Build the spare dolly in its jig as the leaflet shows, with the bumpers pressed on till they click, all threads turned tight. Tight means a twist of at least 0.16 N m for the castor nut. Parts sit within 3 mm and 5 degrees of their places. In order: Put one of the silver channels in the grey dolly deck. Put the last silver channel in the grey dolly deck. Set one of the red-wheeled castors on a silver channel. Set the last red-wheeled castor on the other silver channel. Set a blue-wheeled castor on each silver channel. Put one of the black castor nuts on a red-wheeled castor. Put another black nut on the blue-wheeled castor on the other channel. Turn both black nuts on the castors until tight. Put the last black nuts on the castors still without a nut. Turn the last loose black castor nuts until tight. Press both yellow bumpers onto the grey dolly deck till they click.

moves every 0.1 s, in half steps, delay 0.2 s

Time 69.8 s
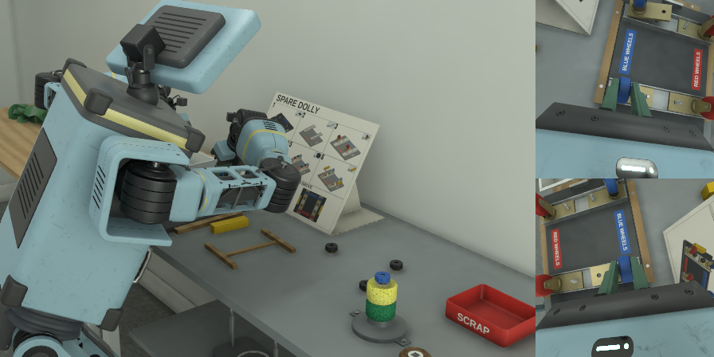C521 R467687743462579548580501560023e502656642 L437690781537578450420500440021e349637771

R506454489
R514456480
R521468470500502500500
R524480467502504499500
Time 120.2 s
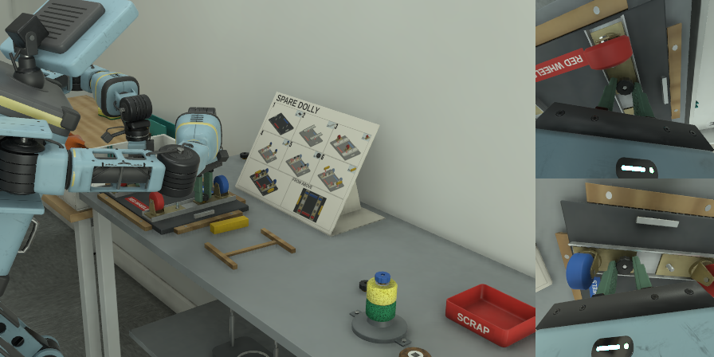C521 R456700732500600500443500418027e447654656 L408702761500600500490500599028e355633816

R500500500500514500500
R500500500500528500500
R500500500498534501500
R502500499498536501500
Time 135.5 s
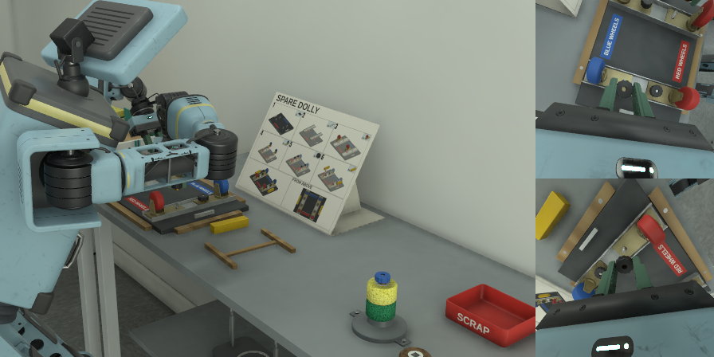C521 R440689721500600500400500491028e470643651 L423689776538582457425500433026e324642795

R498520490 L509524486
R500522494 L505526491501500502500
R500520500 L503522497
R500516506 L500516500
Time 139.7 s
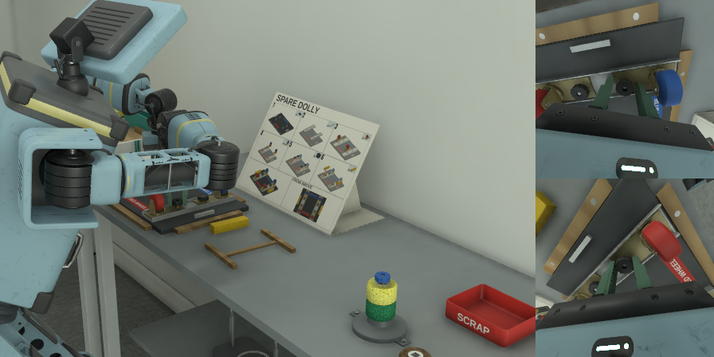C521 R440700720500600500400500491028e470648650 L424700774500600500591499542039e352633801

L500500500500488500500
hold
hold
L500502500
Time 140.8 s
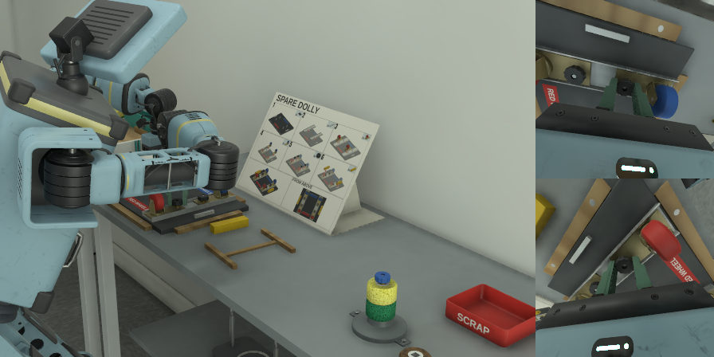C521 R440700720500600501400500505028e470648650 L424701774500600500586500552026e352634801

R499504498497612499500 L500506500500612500500
R499504498499616498500 L500506500500614500500e501500502
R500504500499616498500 L500506500499616498500
R498504501499614498500 L500506500499616498500
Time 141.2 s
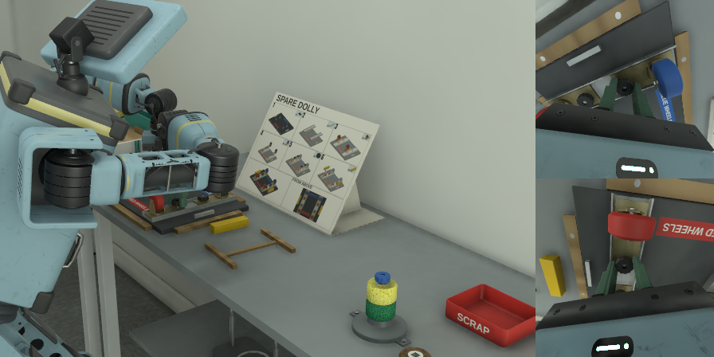C521 R440700720500600500431500572028e470650649 L424701774500600500598500479026e353633801

R498504501499614498500 L500506500499616498500e501498502
R498504501498616501500 L499506498499616498500
R498504501498616501500 L499506498499614498500
R499504503499616498500e494522502 L499506498499614498500
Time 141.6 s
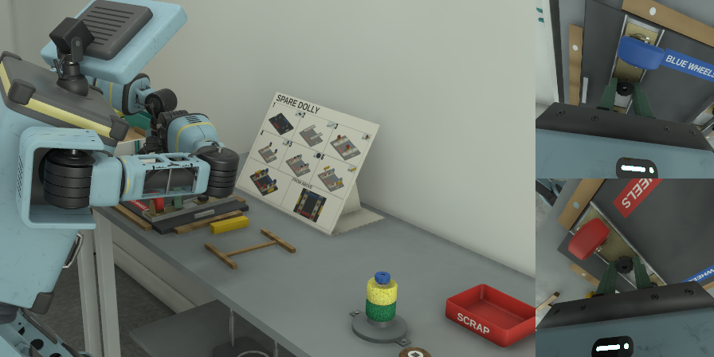C521 R440700720501600500509500600028e470652649 L424701774500600500548500412026e353633801

R499502503499614498500 L499506498499616498500e501498502
R499502503500614500500 L499506498497616499500
R499502503500616500500 L499506498497616499500
R500502504500616500500 L499506498499616498500
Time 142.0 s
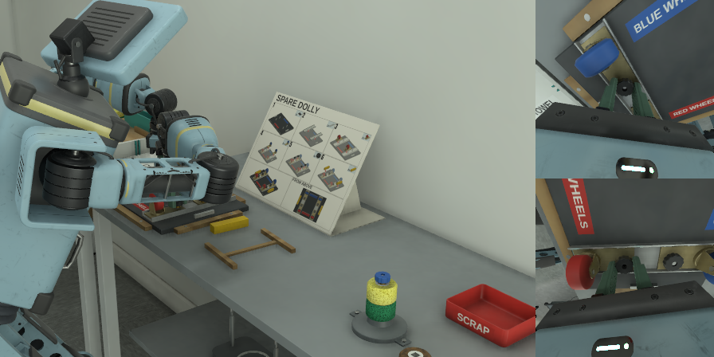C521 R440700720501600500581500559028e469656650 L424701774500600501465501406026e353633801

R500502504500616500500 L499504498499616498500e500498500
R500502504499616498500 L499504498497616499500
R501502504499616498500e491524504 L499504498497616499500
R501502504499616498500 L499504498499614498500e498500501
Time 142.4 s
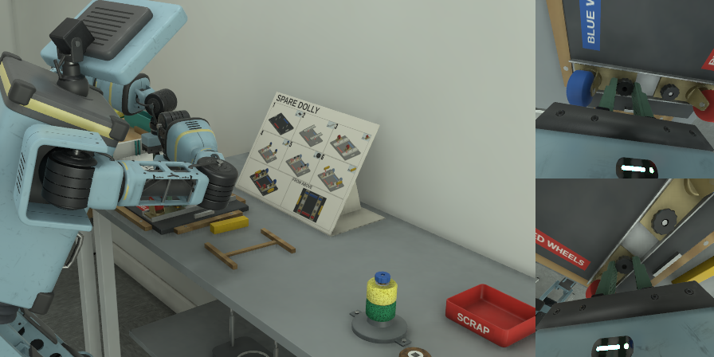C521 R440700719500600500597500477028e468660650 L424701773500600501406500465026e353633801

R501502504499614498500 L499504498497614499500
R503502503499614498500 L499504498497616499500
R503502503499616498500 L500504500499616498500
R503502503499616498500e487530505 L500504500497616499500e500496500
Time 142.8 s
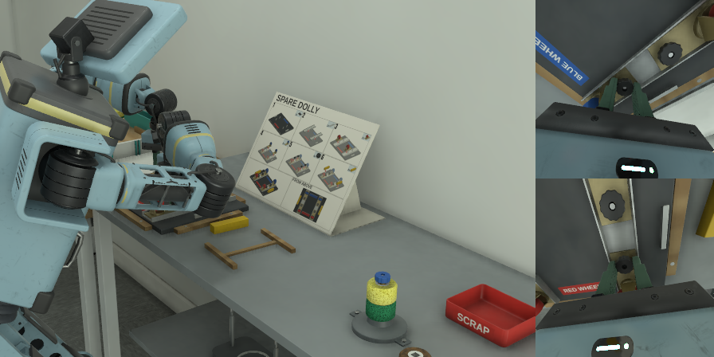C521 R440700720499600500547500412028e465665650 L424701773500600501412500547026e353633801

R503502503499616496500 L500504500497614499500
R503502501497612497500 L500504500497612499500
R503502501497594499500e498500501 L500504500498594501500
R503502501498570501512e516474496 L499504498498570501513
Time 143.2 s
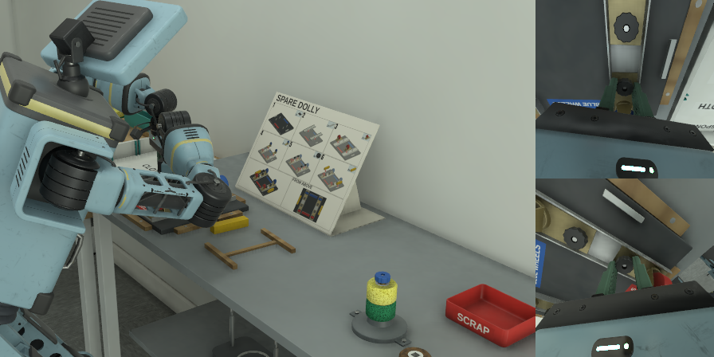C521 R440700720500600501464501407028e462671651 L424701774500600501478499597026e353633801

R503502501498538501500 L499504498497540499500
R502500499498514501500
L500500500500502500500
hold
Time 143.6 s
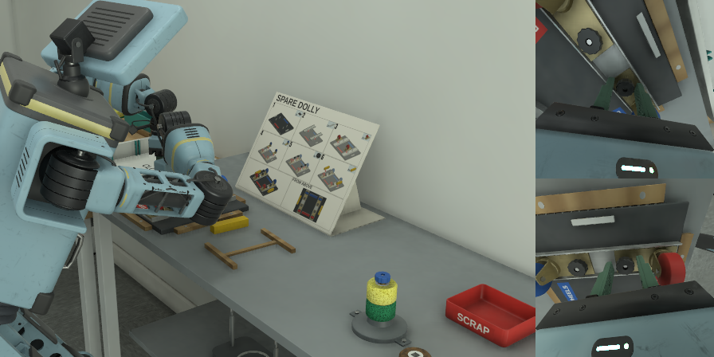C521 R440701720500600500428500430040e464668650 L424701773500600500521500598039e352633801

hold
hold
hold
hold
L501500502
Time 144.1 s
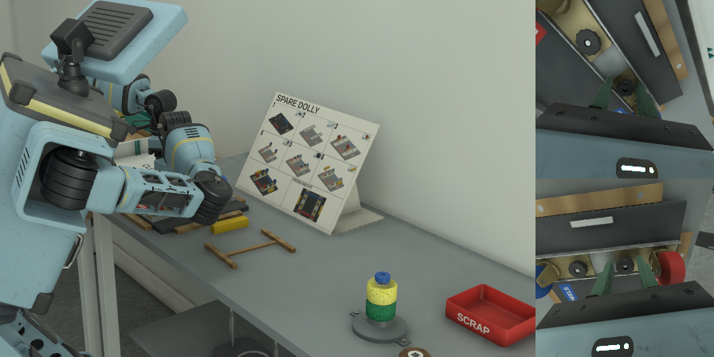C521 R440701720499600500428500431040e464668650 L424701773500600500521500598039e352633801

hold
L498502501
hold
L500500500
R500500500500494500500e504490500 L500500500500494500500
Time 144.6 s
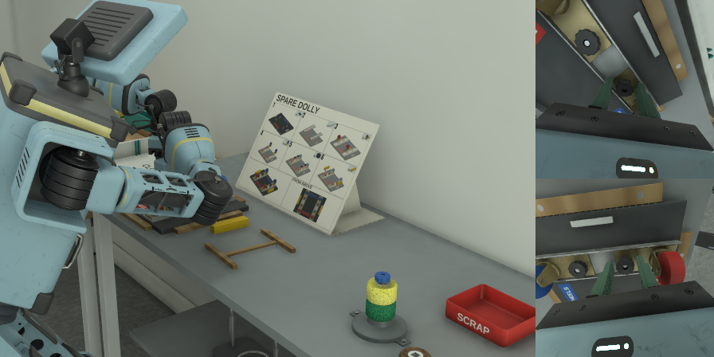C521 R440701720499600500428500430040e464668650 L424702774500600500521500598039e352633801

R500500500502466499500e520458496 L500500500500468500500
R500498500502436499500e531424497 L500500500500436500500
R500498500500412500500e529408497 L500498500500410500500
R500498500499396503500 L500498500500394500500
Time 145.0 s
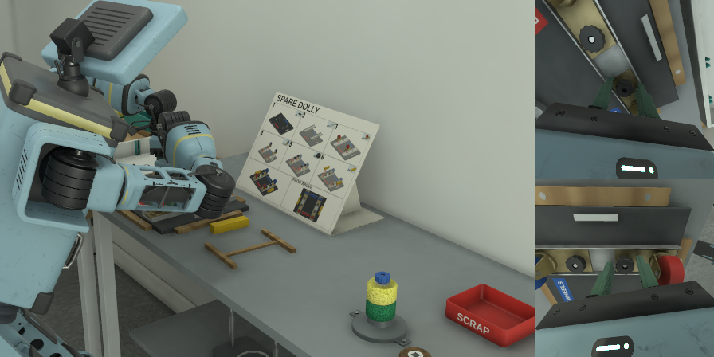C521 R440700720500600500448501415040e468659650 L424701774500600500497500600039e352633801

R500498500501388502500 L500498500501388502500
R500498500501386502500 L500500500499388503500e503498501
R502498499500388500500 L502498499500388500500
R500498500501388502500 L500498500500388500500
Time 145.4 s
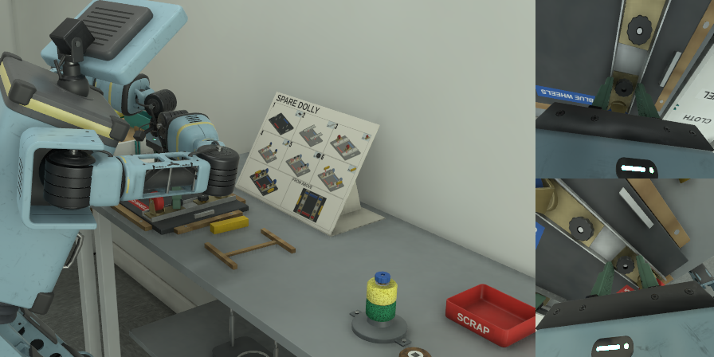C521 R440700720500600500526500403040e470650650 L424701774500600500425500566039e352633801

R498498501501386502500 L498500501500386500500e499498503
R500498500501386502500 L500498500500386500500
R500500500501388502500 L502498499500388500500
R502500499500388500500 L500500500498388501500e501500502
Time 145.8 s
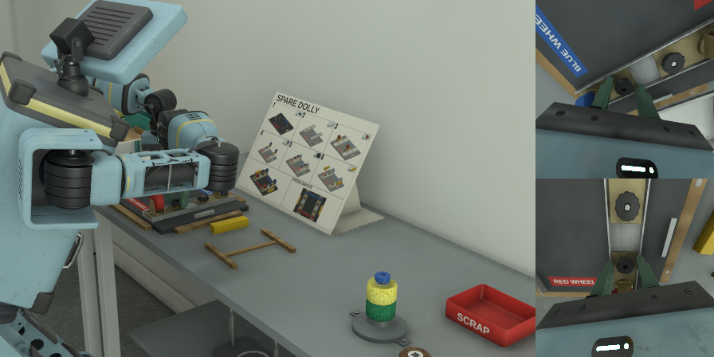C521 R440700720500600500590500456040e470648650 L424701774500600500401500487039e352633801

R500500500500386500500 L498500501500386500500
R498500501501386502500 L500500500501386502500
R500500500501388502500 L500502500499388503500e503498501
R502500499501388502500 L500500500500388500500
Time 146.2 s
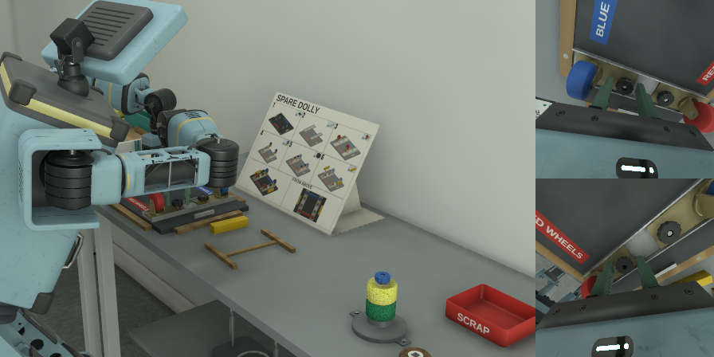C521 R440700720500600499592500538040e470646650 L424701774500600500445500417039e352633801

R500500500501386502500 L500498500500386500500
R500500500501386502500 L500500500501386502500e503500501
R500500500500388500500 L500500500501388502500
R500500500500388500500 L500500500500388500500e501498502
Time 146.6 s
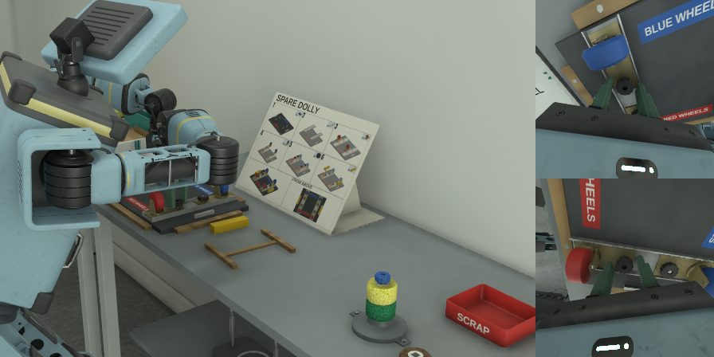C521 R440700720500600500532500595040e471645650 L424701774500600500526500403039e352633801

R500500500501386502500 L500500500500386500500
R500500500501386502500 L500500500500386500500
R500500500501388502500 L500502500501388502500e503498501
R500500500500388500500 L500500500501388502500
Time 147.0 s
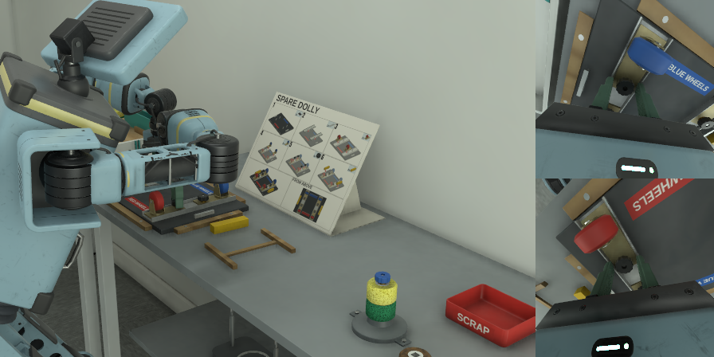C521 R440700720500600500450500586040e471644650 L424701774500600500590500456039e352634801

R500500500500388500500 L500498500500388500500
R500500500500400500500 L500500500500400500500e499500503
R501500502500418500460 L500500500500418500460
R500500500500452500500 L500500500500452500500
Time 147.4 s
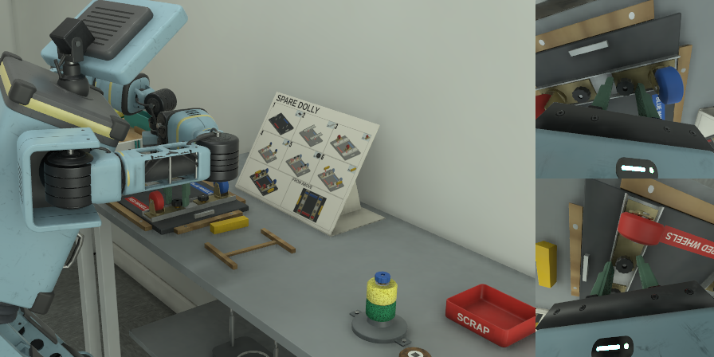C521 R440700720500600500403500523040e471643650 L424701774500600500594500535039e352633801

R500500500500488500500 L500500500498488501500
R500500500500528500500 L498502501498526501500
R500500500500560500500 L498502501500558500500
R500500500500586500500 L498502501500586500500e503494501
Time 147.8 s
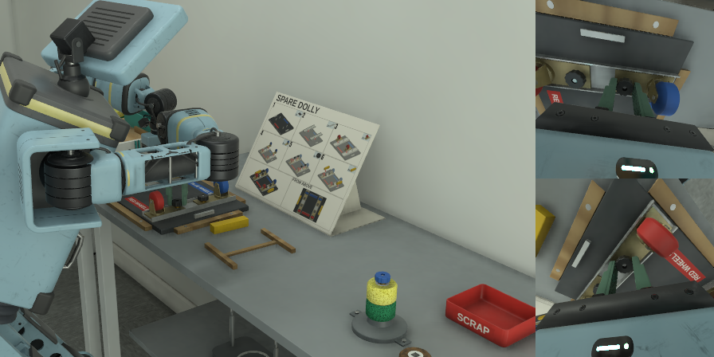C521 R440700720500600500401500511027e471643650 L424701774501600500589500546028e352634801

R500500500500604500500 L498502501500606500500
R500500500500612500500 L500502500502612499500
R500500500499612498500 L498502501500614500500
R498500501499612498500 L498502501499614498500e498498501
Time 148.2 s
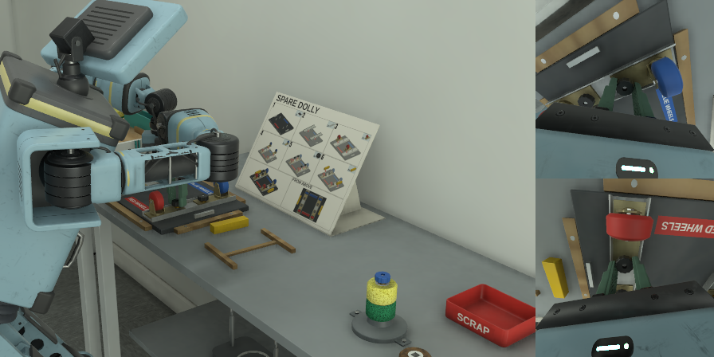C521 R440700720500600500434500575027e471643650 L424701774500600500597500476028e352633801

R498500501499614498500 L498502501499612498500
R498500501497614499500 L498502501499614498500
R498500501497612499500 L498502501499614498500
R499500503497612499500e498502505 L498502501499612498500e500496500
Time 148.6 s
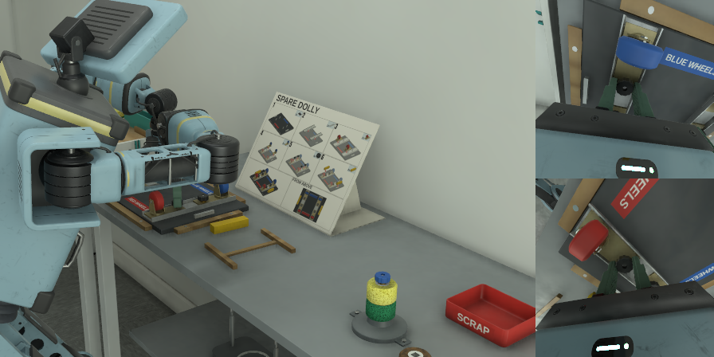C521 R440700720500600500512500599027e471644649 L424701774500600500545500411027e352633801

R499500503497614499500 L498502501500612500500
R499500503497614499500 L498502501500614500500
R499500503499612498500 L498502501500614500500
R499500503499612498500 L498502501500614500500
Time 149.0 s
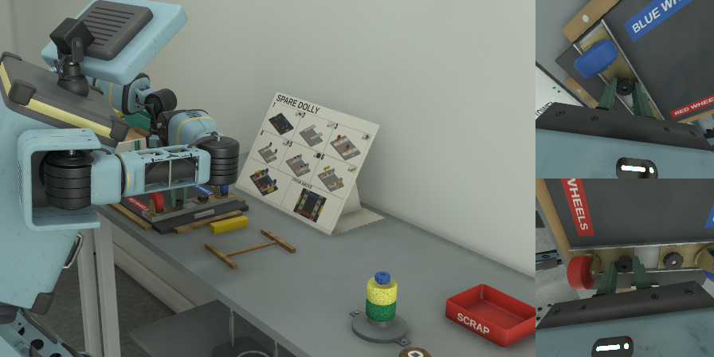C521 R440700720500600500583500556027e471645650 L424701774500600500463500407027e352633801

R499500503499614498500e499502503 L498502501500614500500e500496500
R500500504499614498500 L498502501499612498500
R500500504499614498500e498512501 L498502501499612498500
R501500504499614498500 L498502501500614500500
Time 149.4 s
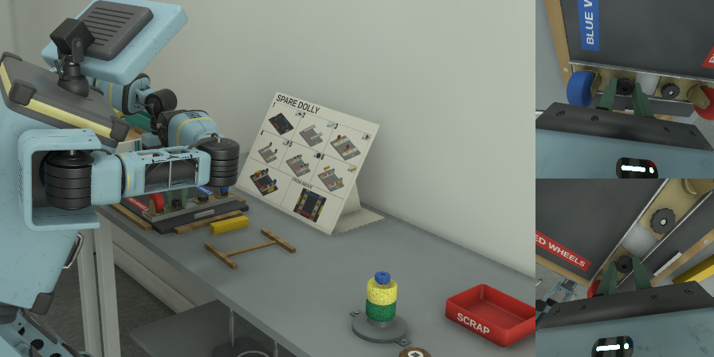C521 R440700720500600500597500475027e471646650 L424701774500600500406500467027e352633801

R501500504499612498500 L498502501500614500500
R501500504499612498500 L498502501499614498500e501498502
R501500504499614496500 L498502501499614498500
R501500504499614496500 L498502501500612500500
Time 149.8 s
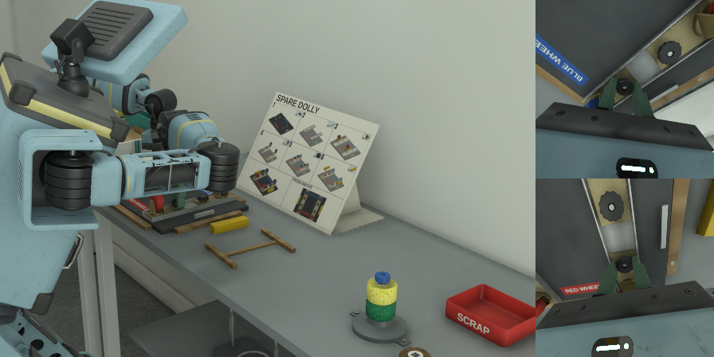C521 R440700720499600500545501411027e471649649 L424701774500600500413500549027e352633801

R501500502499614496500 L498502501500612500500e501500502
R503500501499612498500 L498502501500612500500
R503500501497600499500 L498502501500602500500
R503500501497586499514 L498502501500586500513e500496500
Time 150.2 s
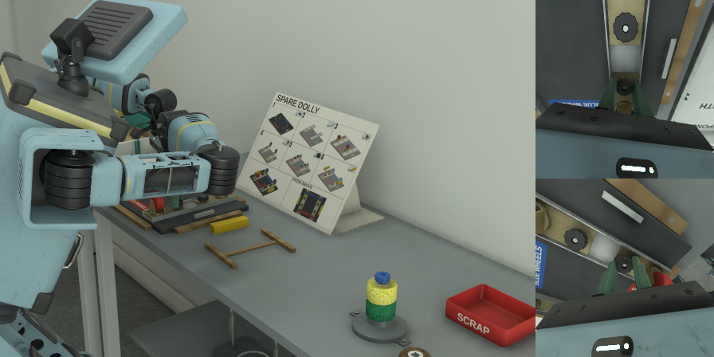C521 R440700720499600501463501407027e470651649 L424701774500600500479500598027e352633801

R503500501497554499500 L498502501500554500500
R500500500497520499500
hold
R500498500500500500500 L502498499
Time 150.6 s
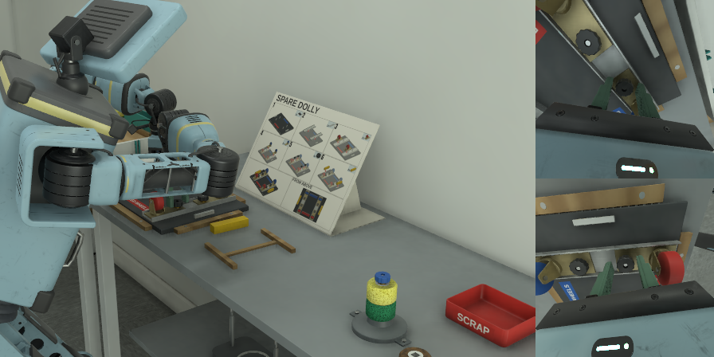C521 R440700720500600500428500430041e470651649 L424701774500600500521500598040e352633801

hold
hold
hold
R500500500500468500500 L500500500500468500500
R500500500500432500500 L500500500500434500500
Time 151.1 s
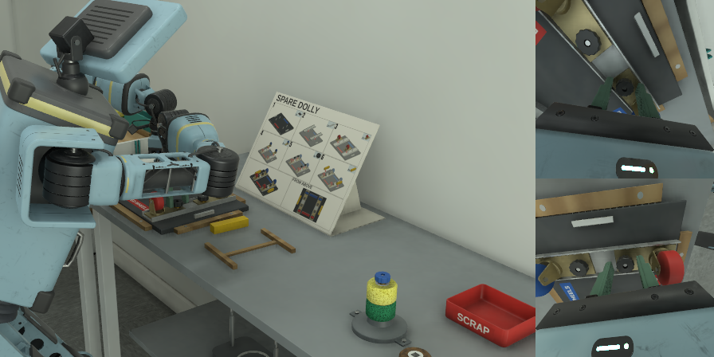C521 R440700720500600500428500431041e470651649 L424701774500600500520500598040e352633801

R500500500500408500500 L500500500500408500500
R498500501501394502500e501494502 L500500500500394500500e500496500
R498500501501388502500 L500500500498388501500
R500500500501388502500 L500498500498388501500
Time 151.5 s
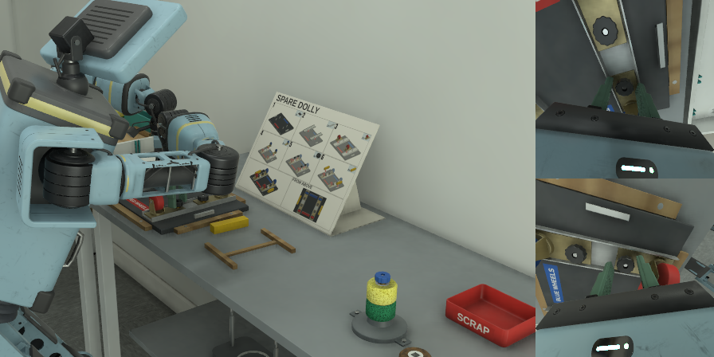C521 R440700720500600500473500404041e470650650 L424701774500600500468500595040e352633801

R500500500500388500500 L500500500501388502500
R500500500500386500500 L500500500501388502500e501498502
R500500500501386502500 L500500500500386500500
R499500498501388502500 L500500500500386500500
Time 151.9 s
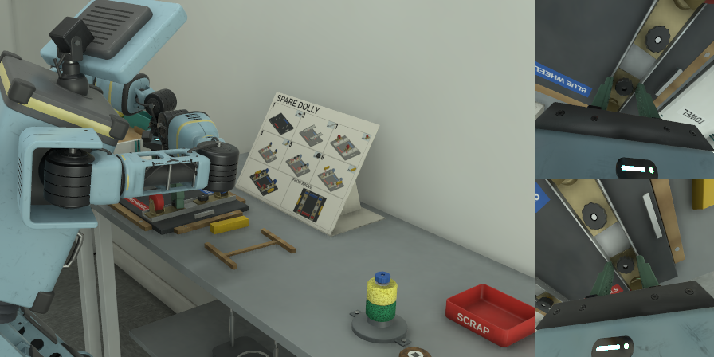C521 R440700720500600500555500416041e470648650 L424701773500600500408500539040e352633801

R500500500501388502500 L500500500500388500500e500498500
R500500500501386502500 L500500500500388500500
R500500500501386502500 L500500500500386500500
R500502500500388500500 L500502500499386503500
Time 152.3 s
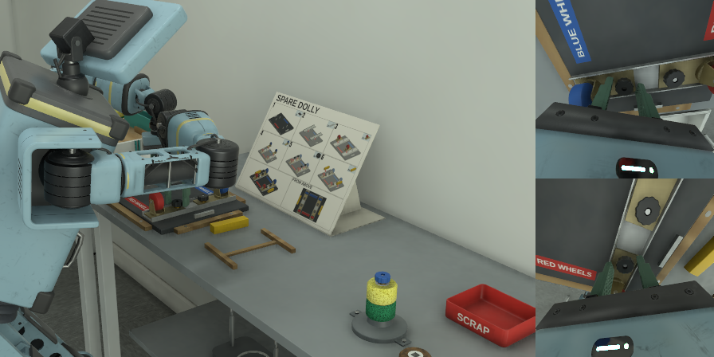C521 R440700720500600499599500486041e470646650 L424701774500600500410500457040e352633801

R500500500500388500500e500496504 L500500500499388503500e502496499
R500500500501386502500 L500500500500388500500
R500500500501386502500 L500498500502386499500
R502498499501388502500 L500500500501386502500e501500502
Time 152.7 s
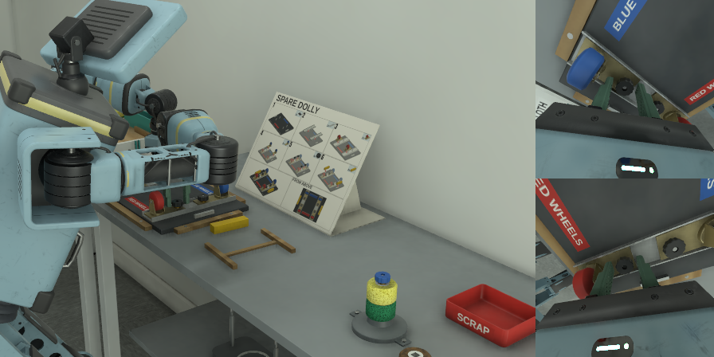C521 R440700720500600499576500565041e471645650 L424701774500600500473500404040e352633801

R500500500501388502500 L500500500501388502500
R500500500501386502500 L500500500500388500500e501498502
R500500500500386500500 L500500500500386500500
R500500500500388500500 L500500500500386500500
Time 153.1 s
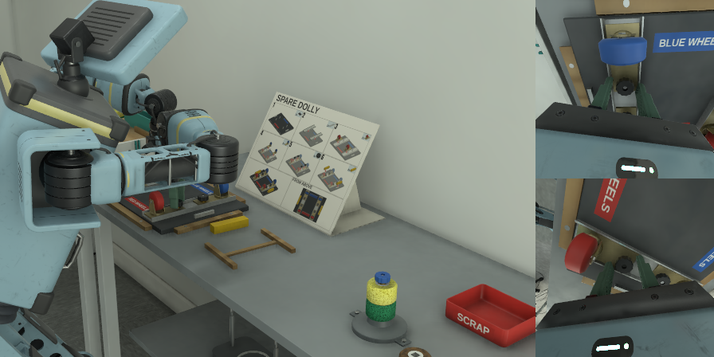C521 R440700720500600500501500600041e471644650 L424701774500600500555500416040e352633801

R500500500501388502500 L500500500501388502500e501500502
R500500500501386502500 L500500500499388503500
R500500500500388500500 L500500500500388500500e501498502
R500500500500400500500 L500500500500400500500
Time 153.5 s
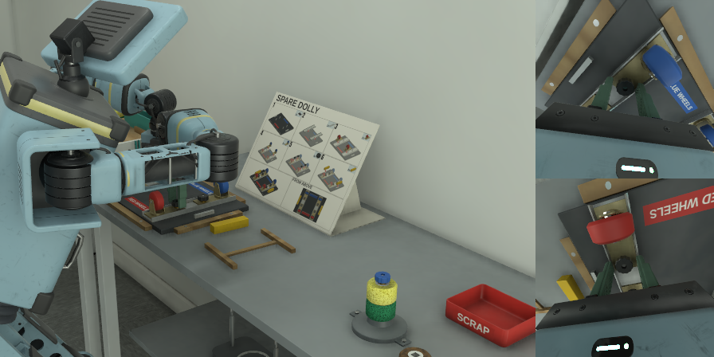C521 R440700720500600500425500567041e471643650 L424701774500600500599500486040e352634801

R500500500500418500460 L500500500500418500460
R501500502500452500500 L500502500500452500500
R501500502500488500500 L500500500500488500500
R500500500500528500500 L500500500500528500500
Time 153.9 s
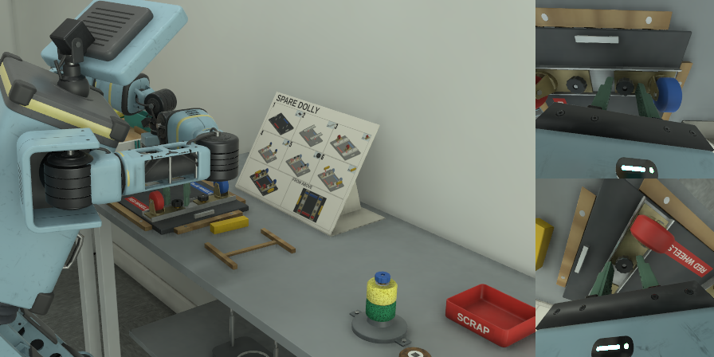C521 R440700720500600500400500505032e471643650 L424701774500600500586500552032e352634801

R500500500500560500500 L500500500500560500500e503496501
R500500500500586500500 L500500500500586500500
R500500500500604500500 L500500500500604500500
R500500500500612500500e500504500 L500500500500610500500e500496500
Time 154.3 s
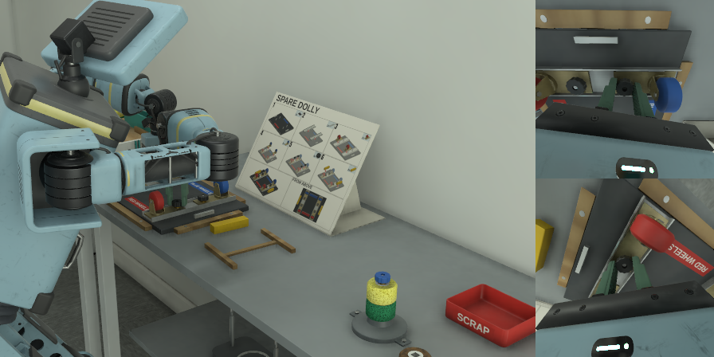C521 R440700720500600500405500532028e471643650 L424701774500600500597500526028e352633801

R500500500499614498500 L500500500500612500500
R498500501499612498500 L500500500499614498500
R498500501499612498500 L498500501499614498500
R498500501499614498500 L498500501499612498500e498496501
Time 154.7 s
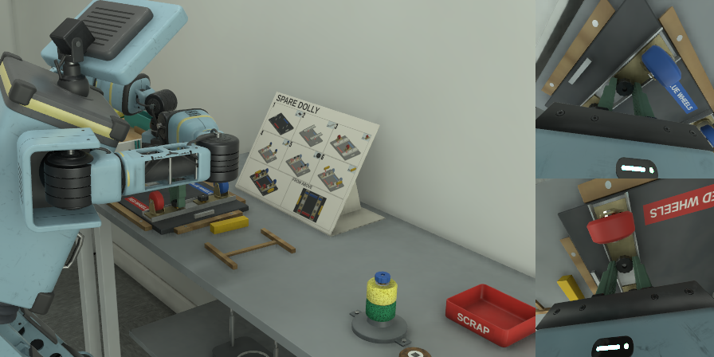C521 R440700720500600500460500592028e471644650 L424701774500600500584500446028e352633801

R498500501500614500500 L498500501499612498500
R499500503500612500500 L498500501499614498500
R499500503500612500500 L498500501499614498500
R499500503500614500500 L498500501499614498500e498498501
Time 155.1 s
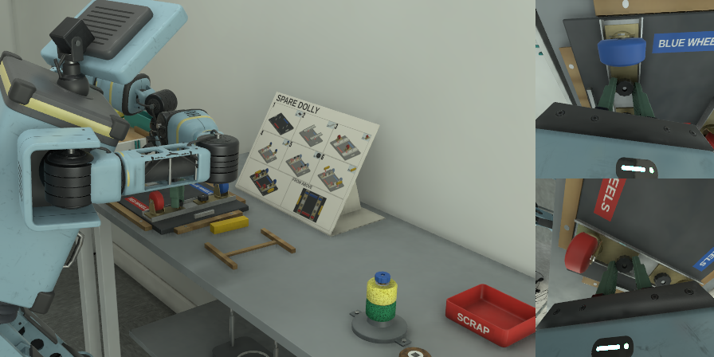C521 R440700720500600500543500590027e471644650 L424701774500600500515500401028e352633801

R499500503499614498500 L498500501500612500500
R499500503499614498500 L498500501500612500500
R500500504499614498500 L498500501500614500500
R500500504501614497500e498504505 L498500501500614500500e500496500
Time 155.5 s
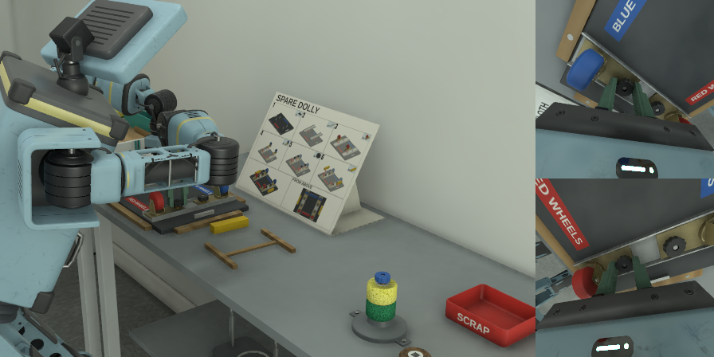C521 R440700720500600499596500528027e470646650 L424701773500600500436500423028e352633801

R500500504501612497500 L498500501500612500500
R501500504501612497500 L498500501499612498500
R501500504499614498500 L498500501499614498500
R501500504499614498500e499504503 L498500501500614500500e500496500
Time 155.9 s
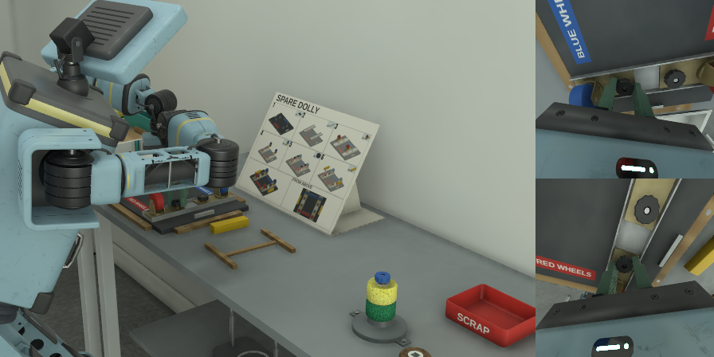C521 R440700720500600499584500446027e471647650 L424701773500600500400500498028e352633801

R501500502499614498500e500514500 L498500501500614500500
R501502502499614498500 L500500500499614498500
R501500502499612498500 L500500500499612498500
R501500502499612498500 L500500500499612498500e501498502
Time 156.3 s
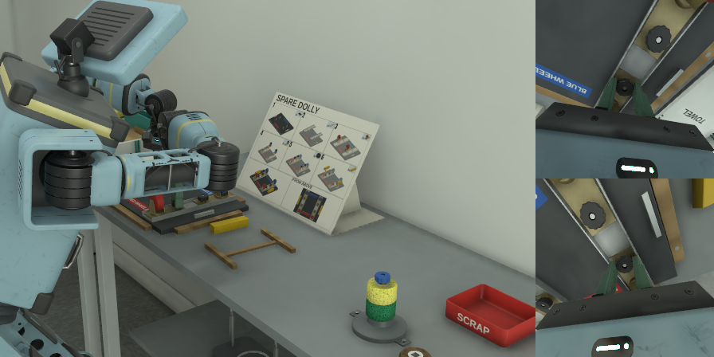C521 R440700720499600500515500401027e471650650 L424701774500600500433500574028e352633801

R501500502499602498500 L500500500499602498500
R501500502499586498513 L500500500499586498512
R501500502499554498500 L500500500500552500500
L500500500500520500500
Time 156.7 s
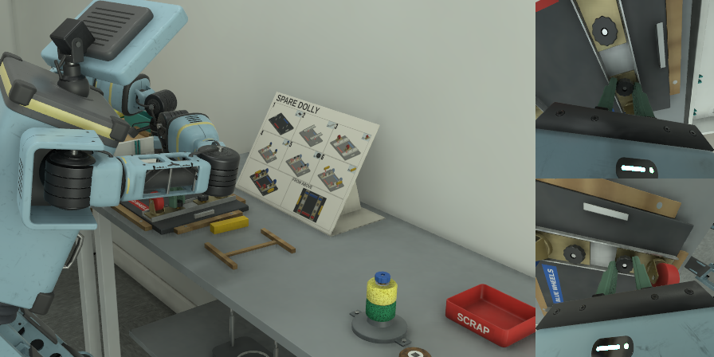C521 R440700720500600500440500420027e470652650 L424701774500600500505500600029e352633801

hold
hold
hold
R500500500501468502500 L500500500498468501500e501496502
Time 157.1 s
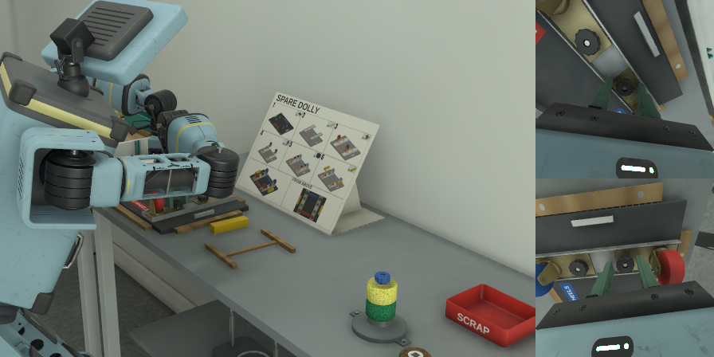C521 R440700720500600500428500430040e470652650 L424701773500600500521500598040e352634801

R500500500501434502500 L500500500498432501500
R500500500500408500500 L500500500500408500500
R500502500500394500500 L500500500500394500500e501500502
R500502500501388502500 L500500500501388502500
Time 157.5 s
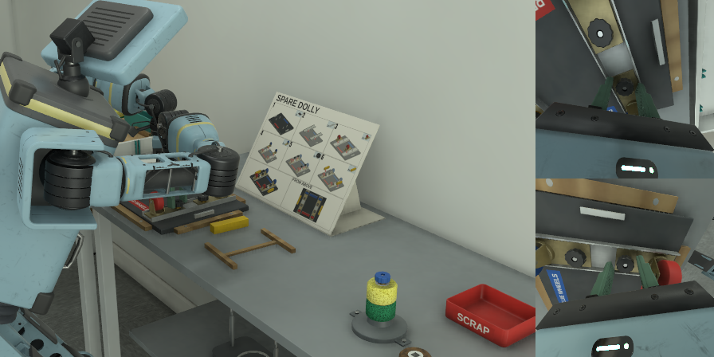C521 R440700720500600500464500407040e470651650 L424701773500600500478500598040e352634801

R502500499501388502500 L500500500501388502500
R502498499500388500500 L500500500500388500500e501498502
R500500500500386500500 L498500501500386500500
R498500501501386502500 L500500500500386500500
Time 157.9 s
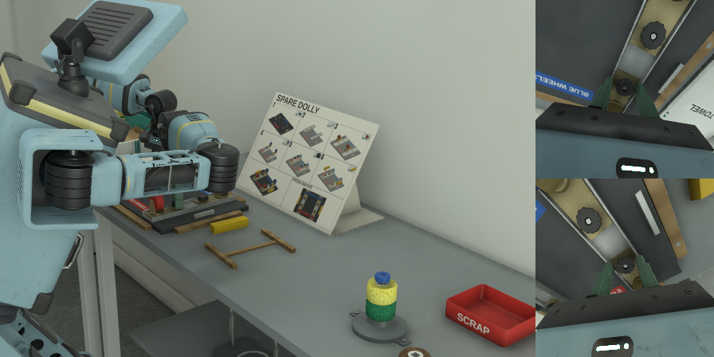C521 R440700720500600500545500411040e470648650 L424702774500600500413500548040e352633801

R500500500501388502500 L500500500500388500500e501500502
R500500500501388502500 L500500500500388500500
R499500498501386502500 L500500500500388500500
R500500500501386502500 L500500500498386501500e503498501
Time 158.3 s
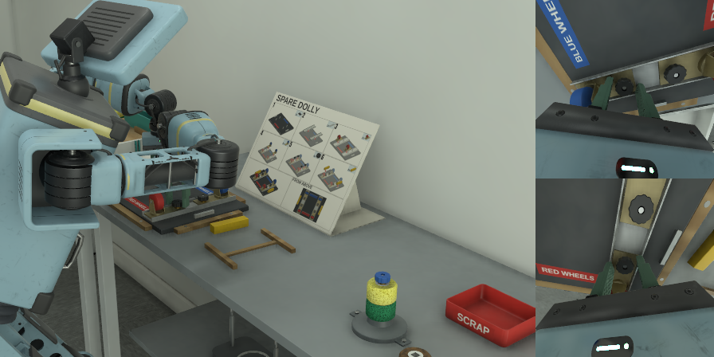C521 R440700720500600499597500475040e471647650 L424701774500600500406500466040e352633801

R500500500500388500500 L500500500498386501500
R500500500500388500500 L500500500501388502500
R500500500501386502500 L500500500501388502500
R500500500501386502500 L500500500500386500500e503498501
